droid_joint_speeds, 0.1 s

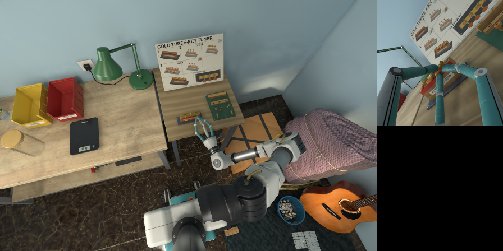R joints 47 59 -117 107 -72 -78 -52, 508 -199 54, 99 16 3, 5 -14 -99, 7, tips 0 -10 199, 8 5 199, -9 5 199. Torso joints 429. Base. Camera 39 -24 1052, 40 -10 -91, -24 -97 0

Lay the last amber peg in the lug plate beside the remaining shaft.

[0.01, -0.01, 0.01, -0.03, 0.01, 0.03, 0.02, 1.00, 0.000, 0.000, 0.000, 0.000, 0.000, 0.000, 0.000, 0.000, 0.000, 0.000, 0.000, 0.000, 0.00]
